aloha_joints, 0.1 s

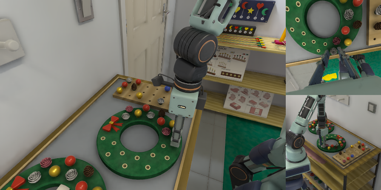R joints -21 35 25 125 -33 27 50, 319 262 66, 0 0 -100, 37 -93 0, 35. Torso joints 424. Base. Camera 174 592 471, 53 -61 -59, -75 -66 1
[-0.360, 0.609, 0.435, 2.176, -0.575, 0.464, 0.867, 0.25, 0.424, 0.000, 0.000, 0.000]

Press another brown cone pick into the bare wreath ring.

[-0.359, 0.608, 0.436, 2.179, -0.573, 0.464, 0.867, 0.30, 0.424, 0.000, 0.000, 0.000]
